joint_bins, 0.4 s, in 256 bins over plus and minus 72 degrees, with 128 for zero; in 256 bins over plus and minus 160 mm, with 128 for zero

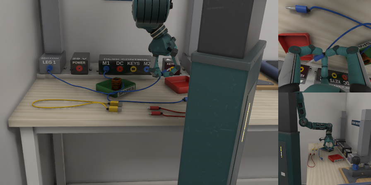R joints 59 1 86 -40 -93 -78, 170 -290 842, 1 -5 -100, 94 33 -1, 12, tips 0 -16 136, 10 6 132, -13 8 136. Torso joints 826. Base. Camera -233 637 1189, 43 -82 -38, -88 -48 4

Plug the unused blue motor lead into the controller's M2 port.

122 137 112 130 162 89 1 128 128 128 128 128 128 128 128 128 128 128 128 128
